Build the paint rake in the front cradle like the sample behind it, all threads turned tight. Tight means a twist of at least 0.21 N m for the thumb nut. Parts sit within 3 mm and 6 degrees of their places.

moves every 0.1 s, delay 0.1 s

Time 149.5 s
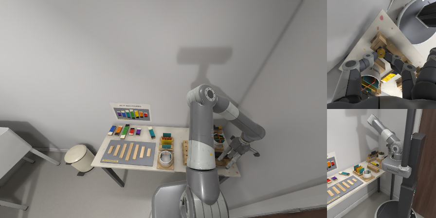C543 R625695342500600500425500434017t500479676i530625657m500519678r470625657e541573346

R501497499500446500500
R501500501500446500500
R501501501500447500500
R501503500500447500500
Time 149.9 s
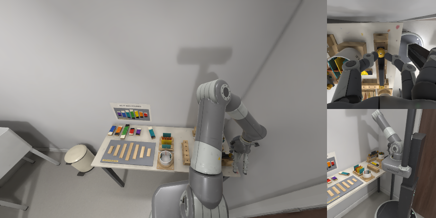C543 R625694343500600500508500400016t500479676i530625657m500518678r470625657e550561336

R500506500500454500500
R500507500500493500500
R499505500500534500500
R498504500500552500500
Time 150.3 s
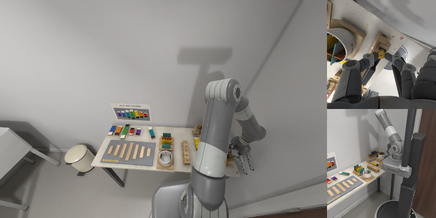C543 R625696343500600500523500403015t500480676i530625657m500519678r470625657e553560336

R499504500500556500500t500499500
R500503500499556500500
R499503500499556500500
R500503500500556500500
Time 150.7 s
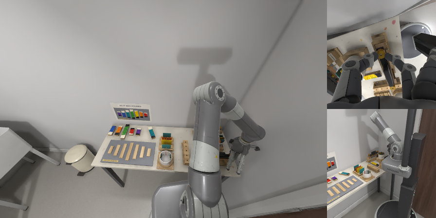C543 R625696343500600500451500413016t500480675i530625657m500519678r470625657e546567342

R500503500500551500500t500499501
R500503500499532500500
R500502500499512500500
hold
